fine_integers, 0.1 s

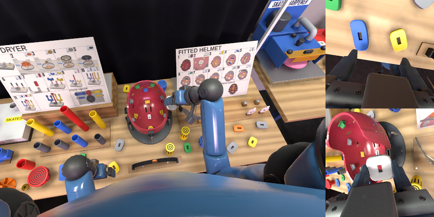R 443 -101 206, 36 44 -82, 10 -89 -44, 51. L 209 241 63, 0 0 -100, 0 -100 0, 94. Base. Head -8 61. Camera 94 -9 805, 48 -7 -88, -14 -99 0
44339,-10122,20631,-26233,-128,-5162,5072,20925,24121,6336,-31404,-6,-11,9400,0,0,0,-1404,10685

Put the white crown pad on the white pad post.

45116,-4392,18609,-27053,-1683,-4027,4119,20938,24137,6323,-31413,-6,-10,9400,0,5,1,-1392,10681
